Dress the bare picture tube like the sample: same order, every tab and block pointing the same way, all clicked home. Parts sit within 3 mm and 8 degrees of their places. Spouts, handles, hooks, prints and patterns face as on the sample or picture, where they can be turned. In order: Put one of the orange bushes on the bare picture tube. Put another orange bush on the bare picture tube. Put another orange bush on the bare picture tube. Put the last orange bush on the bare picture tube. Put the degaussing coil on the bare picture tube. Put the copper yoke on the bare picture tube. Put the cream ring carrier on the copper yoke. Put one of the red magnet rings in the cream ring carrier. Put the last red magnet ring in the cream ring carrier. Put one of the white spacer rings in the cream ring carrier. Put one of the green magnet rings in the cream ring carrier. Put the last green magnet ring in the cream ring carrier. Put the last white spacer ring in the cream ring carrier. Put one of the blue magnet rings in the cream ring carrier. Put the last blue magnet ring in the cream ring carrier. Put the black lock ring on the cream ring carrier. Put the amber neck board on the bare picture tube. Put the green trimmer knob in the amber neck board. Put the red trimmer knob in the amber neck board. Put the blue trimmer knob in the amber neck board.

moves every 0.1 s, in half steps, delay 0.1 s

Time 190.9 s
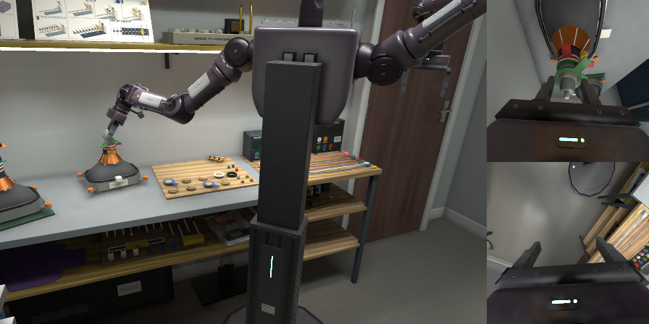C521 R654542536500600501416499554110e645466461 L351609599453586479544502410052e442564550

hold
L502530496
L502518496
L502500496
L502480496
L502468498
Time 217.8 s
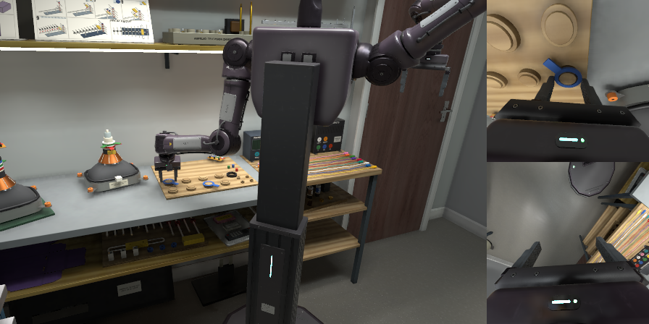C521 R654541536500600500416500554110e644466461 L417658597492594533402500478053e485588527

L498480498
L492462501502496500500e506504517
L489450505502492500500
L481454508500484500500
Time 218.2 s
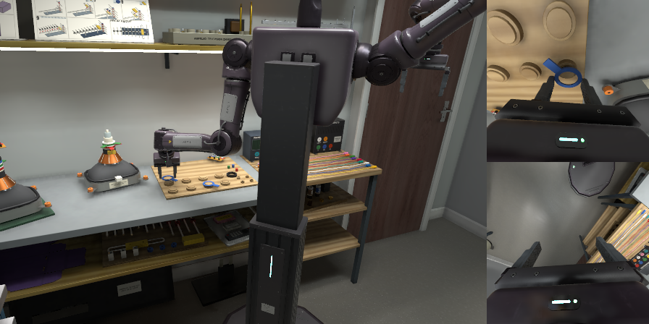C521 R653541537500600500416500554110e644466461 L416651597491594534403500475053e487589530

L469460510500476500500
L461458513500470500500
L456454517500466500500
L454454518500464500500
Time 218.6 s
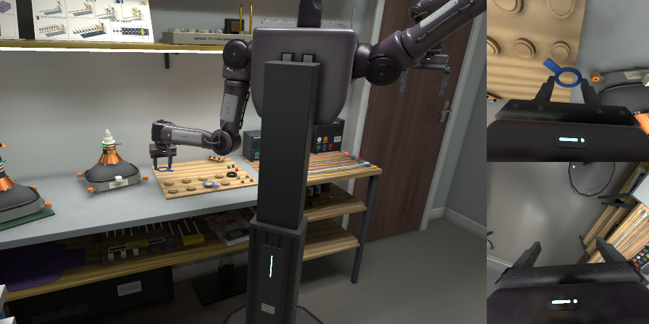C521 R653541537500600500416500554110e644466461 L408642601484594531411500454053e485589537

L454454516500464500500
L456454515500464500500
L456452515500464500500
L456452515500464500500
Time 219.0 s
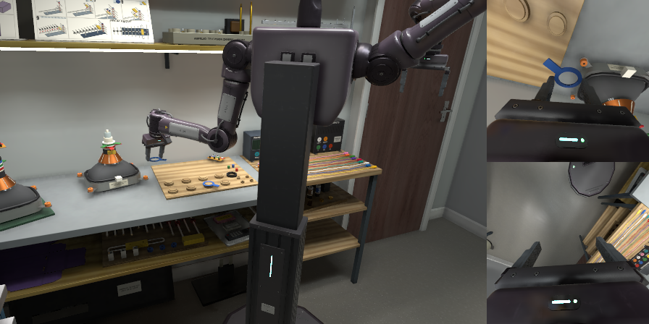C521 R653541537500600500416500554110e644466461 L398631605477594525427500431053e481588544

L456452515500464500500
L457454515500464500500
L457454513500464502500
L457452513500466502500
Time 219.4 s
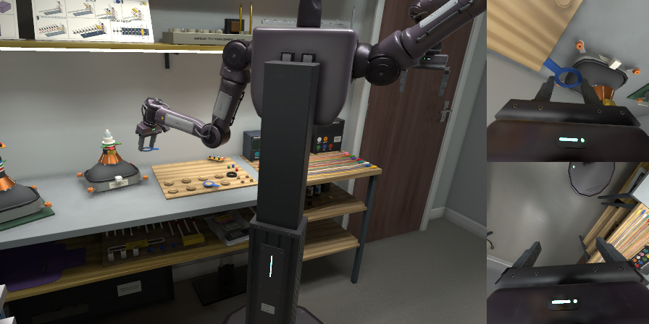C521 R653541537500600500416500554110e644466461 L388621608471594517449500414053e474586549

L455452513500466500500
L457452515500464500500
L457452515500464500500
L457452513500464502500
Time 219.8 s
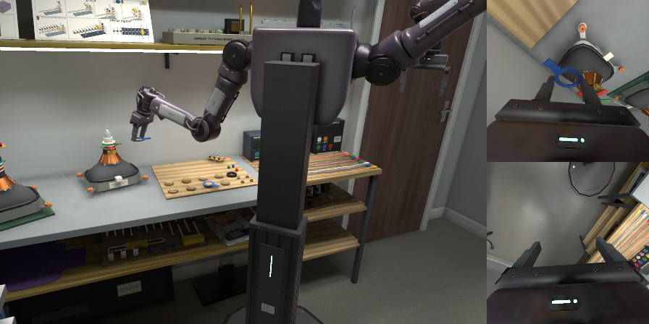C521 R653541537500600500416500554110e644466461 L379611612467594508475500403053e463581553

L459452513500464502500
L461454513500466500500
L461454513502466500500
L463460506502468500500
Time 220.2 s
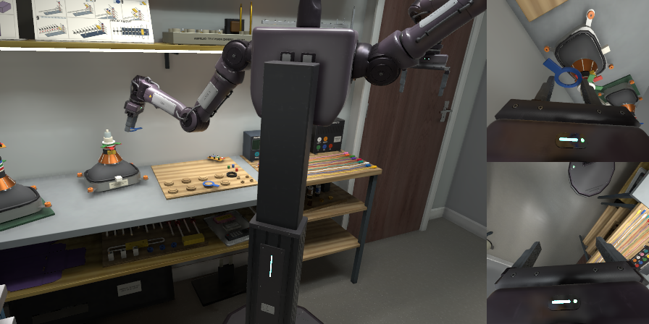C521 R653541537500600500416500554110e644466461 L369601615466594499502500400053e453573558

L466468498500470502500
L466476486500470502500
L467484474500470500500
L470492465500472500500
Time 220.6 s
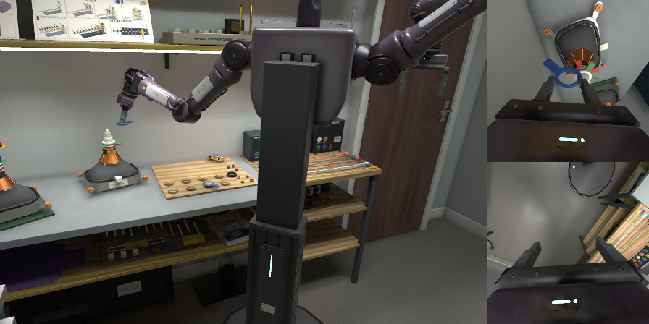C521 R653541537500600500416500554110e644466461 L361596613467594491526500403053e446566560

L473496463500474500500
L475498461500476500500
L473498461500476502500
L473500463500476502500
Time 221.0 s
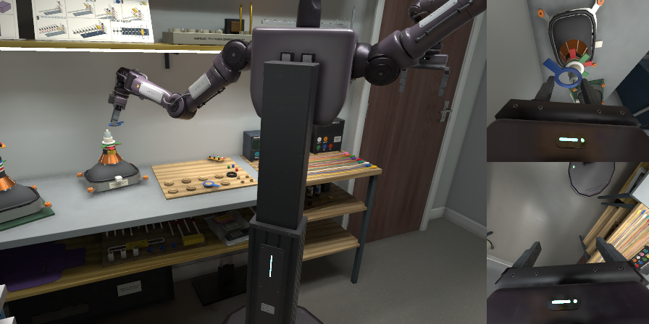C521 R653541537500600500416500554110e644466461 L355596605469594485544500410053e442563559

L478500466500478500500
L483510472500482500500
L487520479500488500500
L495532489500494500500
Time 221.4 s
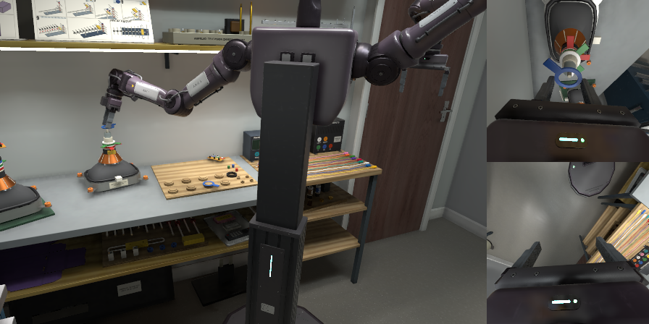C521 R653541537500600500416500554110e644466461 L351599599472594481556500417053e440560559

L499538494
L502534496
L502524498
L502510498
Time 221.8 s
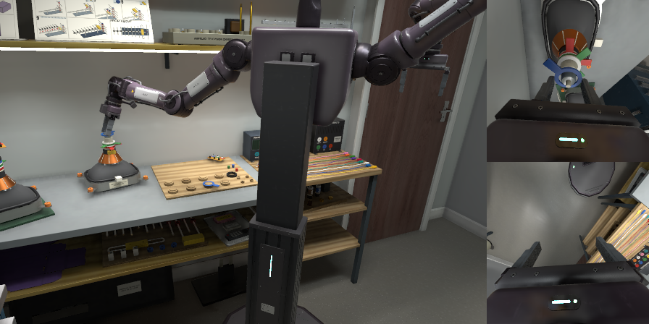C521 R653541537500600500416500554110e644466461 L350606599472594480557500418053e440561558

hold
L502498498
hold
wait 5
L504494496
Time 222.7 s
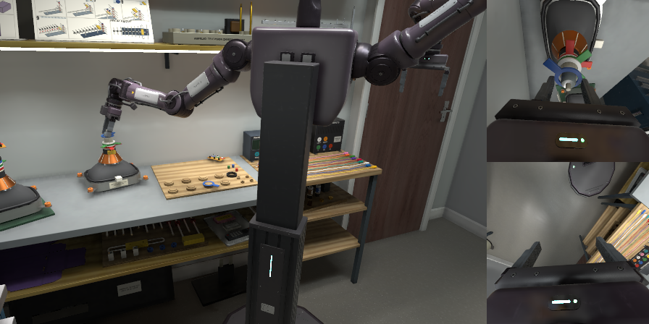C521 R653541537500600500416500554110e644466461 L350607599472594480557500418053e440561558

hold
hold
hold
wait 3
L500504500502498500500
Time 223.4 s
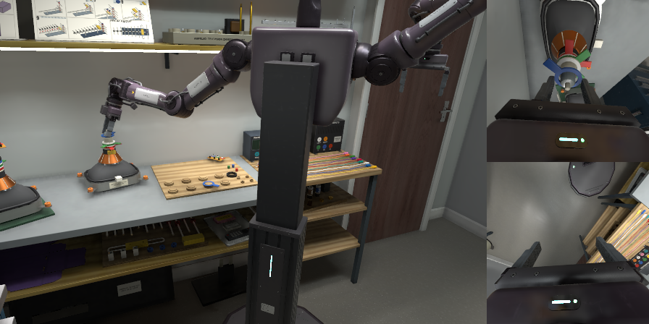C521 R653541537500600500416500554110e644466461 L351606599472594480557500418053e441561558

L500512500
L502518498
L502524498
L502522498
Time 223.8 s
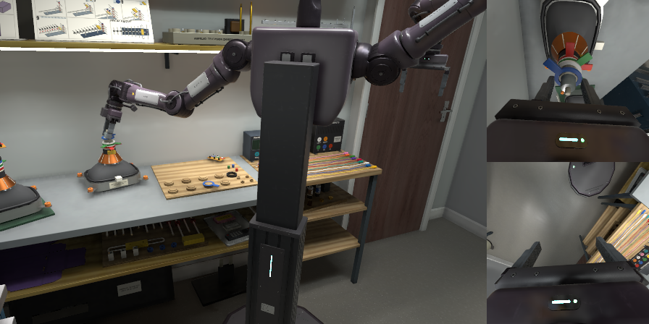C521 R653541537500600500416500554110e644466461 L351611599472594481557500418053e441562559

L502514498
L502508498
hold
hold
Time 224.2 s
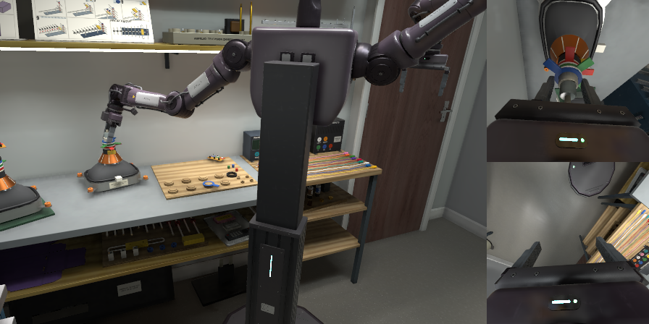C521 R653541537500600500416500554110e644466461 L351613599472594481557500418053e441562559

hold
L502496498502500498510
L502498498502500498508
L500498498500500500500
hold
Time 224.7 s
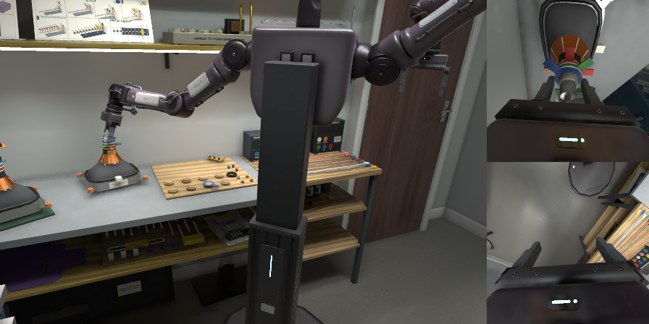C521 R653541537500600500416500554110e644466461 L351613599473594481557500418053e441561559

hold
hold
hold
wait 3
L502486496
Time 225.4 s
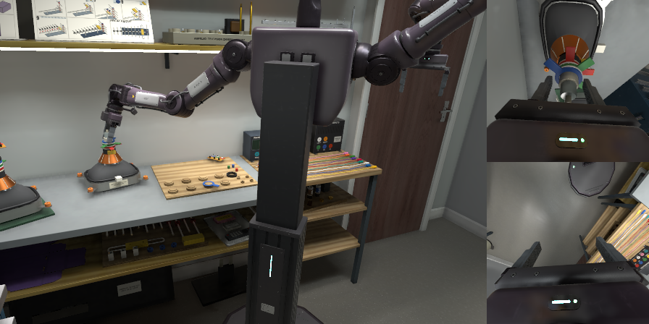C521 R653541537500600500416500554110e644466461 L351613599473594481557500418061e441561559

L504474498500500502500
L510456503497500506500
L519442510491500511500
L528438519490500515500
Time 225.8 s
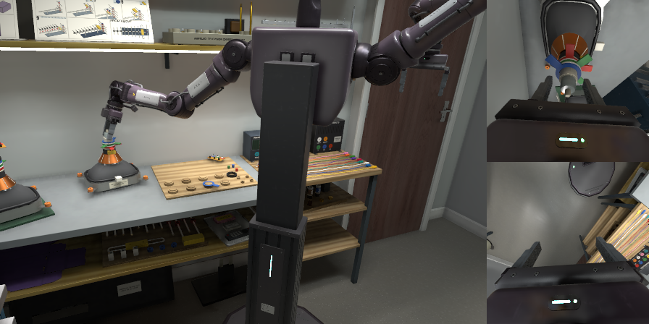C521 R653541537500600500416500554110e644466461 L352606600470593479557500418061e441563557

L538446528490504515506
L549468540493510509500
L562492547496514504500
L579514535498518502500
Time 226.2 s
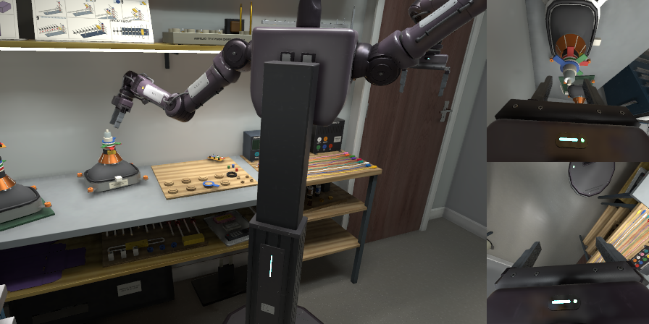C521 R653541537500600500416500554110e644466461 L361597608460588475553500415061e444566555

L590528515500520500500
L594540495500520500500
L594546481500518500500
L594548475500518500500
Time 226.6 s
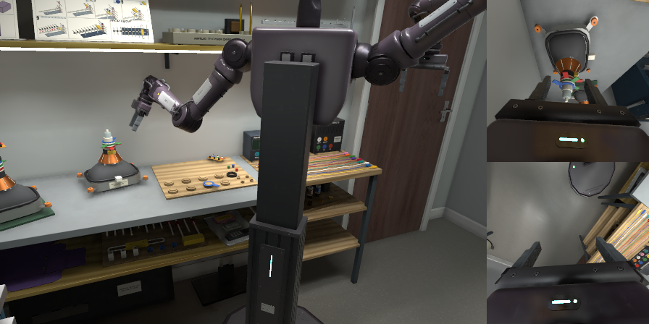C521 R653541537500600500416500554110e644466461 L381604611456587481540500408067e453576544

L594548475500518500500e553532435
L594550475500518500500
L592550477500518500500
L592550477500518500500
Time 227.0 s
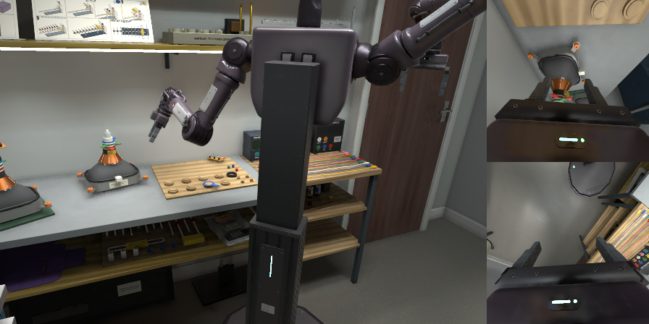C521 R653541537500600500416500554110e644466461 L402615606453587487526500403067e463581529

L592548477500518500500
L592548477500518500500
L590550477500518498500
L590550477500518498500
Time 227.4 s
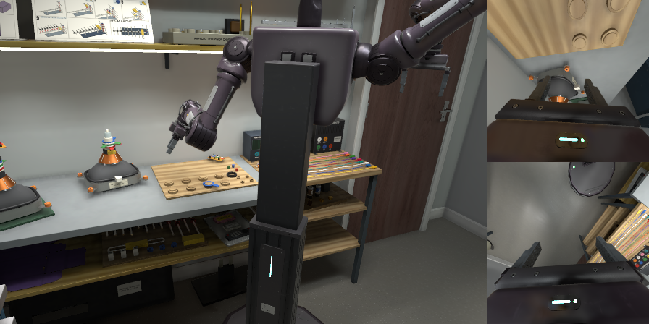C521 R653541536500600500416500554110e644466461 L423626602451587494512500401067e465577514

L592548479500518500500
L592548479500520500500
L590550479500518500500
L586548480500518500500
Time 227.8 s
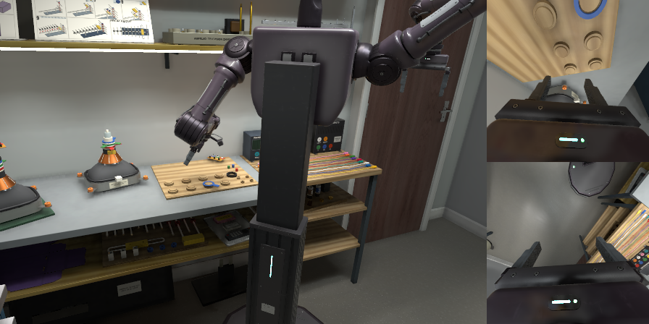C521 R654541536500600500416500554110e644466461 L444637597450587501498500400067e454568511

L580546480500516500500
L564546482500512498500
L547546488500510498500
L527538493
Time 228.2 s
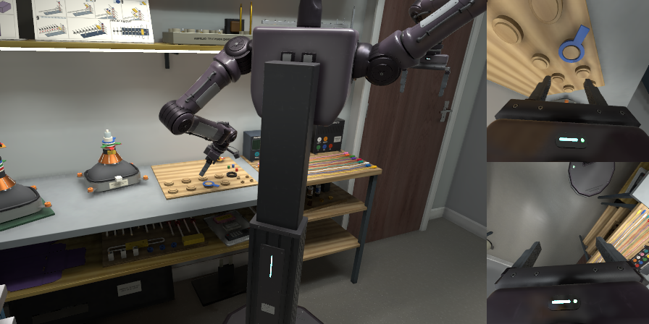C521 R653541537500600500416500554110e644466461 L460648593450587506487500401067e444564520

L510526497502502500500
L502512498
L500502498
hold
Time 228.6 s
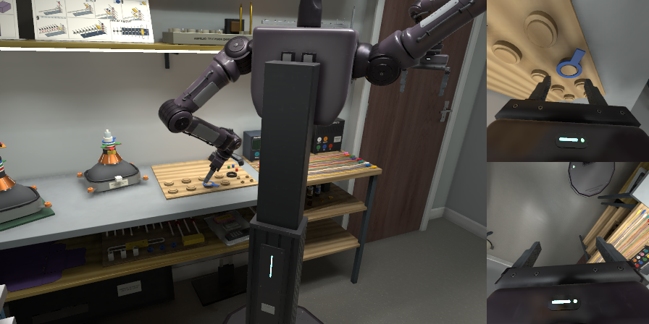C521 R653541537500600500416500554110e644466461 L463653593450586508485501401067e444564523

hold
hold
hold
hold
L498502500
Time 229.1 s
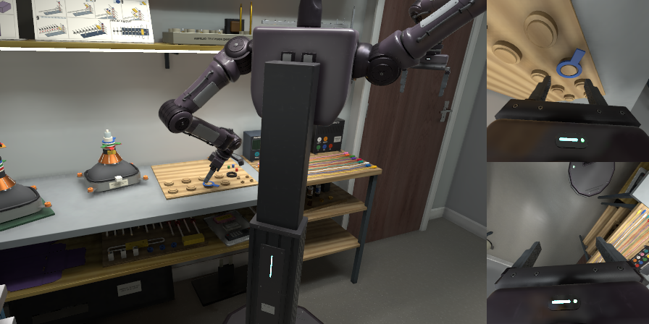C521 R653541537500600500416500554110e644466461 L463653593450586508485500401067e444564523

hold
hold
hold
L500508498498502498500
L500518496498504498500
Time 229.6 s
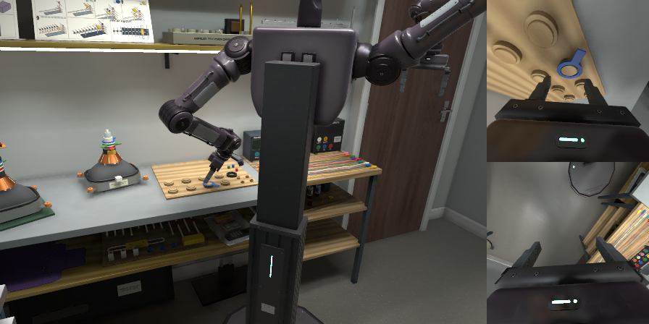C521 R653541537500600500416500554110e644466461 L462653593450587508485500401067e445565522

L500522498
L498520498
L498512498
L500504498
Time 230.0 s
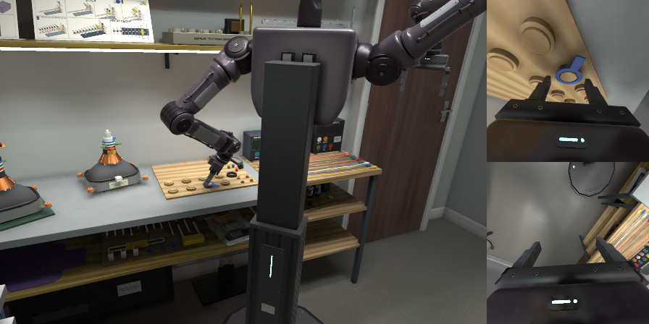C521 R653541537500600500416500554110e644466461 L462658593451587508483499401067e445566523

hold
L500498498500502500460
L500498498500502500460
L500500498500500500460
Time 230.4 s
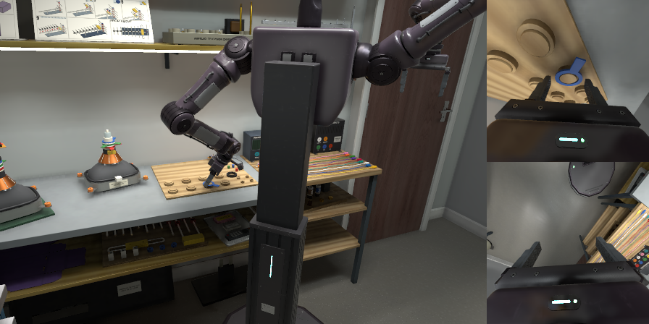C521 R653541537500600500416500554110e644466461 L463658593451587508482499402067e445566524

hold
L498500498500500500460
L498500498500500500490
L498500498500500500490
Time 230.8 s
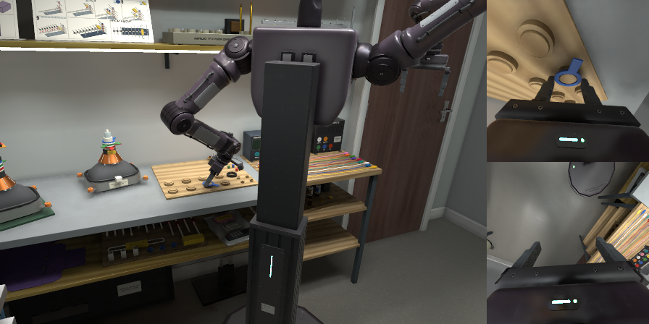C521 R654541537500600500416500554110e644466461 L463658593451587508483499402052e445566524

L498500498500500500490
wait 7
L500490498
L498476498
L488460501
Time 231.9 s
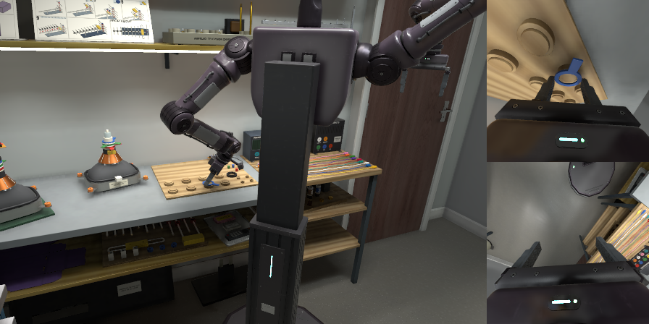C521 R653541537500600500416500554110e644466461 L462655593451587508483499402052e445565523

L476448501500504500500
L452446504502508500500
L430448508502510500500
L416446508500512500500e536494431
